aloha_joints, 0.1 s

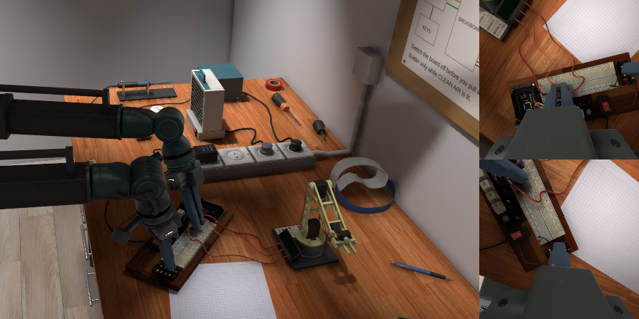R joints 6 148 152 5 -78 -24, 796 -230 795, 21 7 -98, 30 -95 0, 0. L joints -16 206 206 12 -72 -37, 887 -123 806, 24 -28 -93, -78 -63 -1, 7. Torso joints 539. Camera 585 -1073 1619, 32 78 -54, 94 -32 9
[-0.283, 0.206, 0.206, 0.212, -1.262, -0.645, 0.08, 0.109, 0.148, 0.152, 0.089, -1.367, -0.426, 0.00, 0.539]

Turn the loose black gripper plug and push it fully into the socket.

[-0.283, 0.204, 0.204, 0.215, -1.237, -0.605, 0.00, 0.108, 0.148, 0.153, 0.089, -1.369, -0.425, 0.03, 0.538]
